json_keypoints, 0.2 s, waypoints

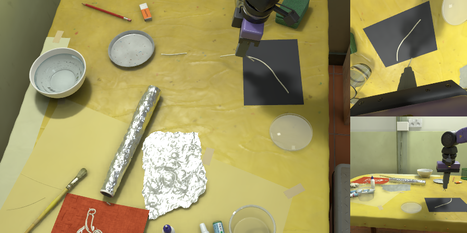R 354 596 811, 1 21 -98, -100 1 -1, 0. Camera -418 543 1789, 49 17 -85, 15 -98 -10
{"arm": {"points": [353.3, 570.5, 928.7, 364.5, 595.4, 811.4, 344.5, 595.6, 811.3]}}

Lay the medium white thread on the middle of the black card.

{"arm": {"points": [351.5, 522.8, 925.5, 362.6, 546.1, 807.9, 342.6, 546.5, 807.8]}}
